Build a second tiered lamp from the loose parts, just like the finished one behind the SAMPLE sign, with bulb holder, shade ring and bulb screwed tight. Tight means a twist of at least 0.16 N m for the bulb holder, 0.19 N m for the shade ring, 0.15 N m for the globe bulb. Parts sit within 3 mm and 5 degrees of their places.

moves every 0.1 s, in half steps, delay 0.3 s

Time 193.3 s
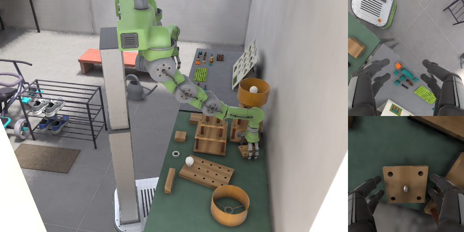C536 R611797573500600500484500599103t518441647i518560647m482560647r482440647e543702552 L501741725500600500448500585069t518543647i518457647m482457646r482543647e478704656

Ri500495500m500496500r500505500
Rt500501500i500495500m500496500r500505500
Rt500502500i500495500m500496500r500505500
Rt500503500i500495500m500496500r500505500
Rt500503500i500499500m500496500r500501500
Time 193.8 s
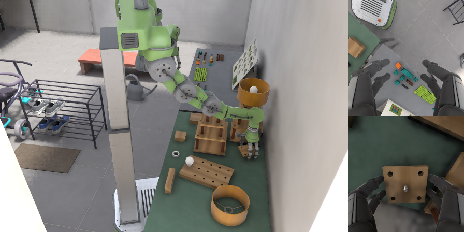C536 R611797573500600500484500599090t518446647i518552647m482554647r482448647e543702552 L501741725500600500448500585069t518543647i518457647m482457646r482543647e478704656

Rt500504500i500501500m500496500r500499500
Rt500504500m500501500
Rt500509500i500484500m500486500r500516500
Rt500519499i500468497m500469497r500532497
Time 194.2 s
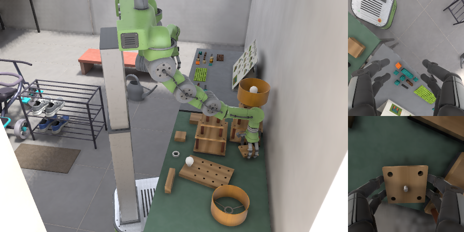C536 R611797573500600500484500599087t518448647i518551647m482551647r482449647e543702552 L501741725500600500448500585069t518543647i518457647m482457646r482543647e478704656

Rt500528496i500456491m500456491r500543491
R497496497t500528496m500458491
R497488497i500459491
R498478499r500542492
